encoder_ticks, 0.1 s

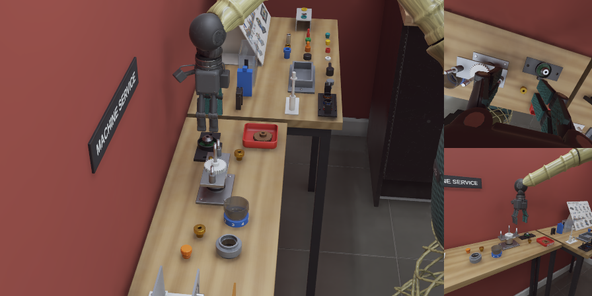R joints 140 24 37 100 -46 -64 47, 741 -130 152, 0 -1 -100, -5 -100 1, 69. Torso joints 498. Camera 585 1256 1002, 8 -83 -56, -100 -9 -1
3639,2320,2470,3191,1530,1323,2578,69,498

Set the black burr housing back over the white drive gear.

3625,2356,2436,3194,1498,1341,2548,69,497
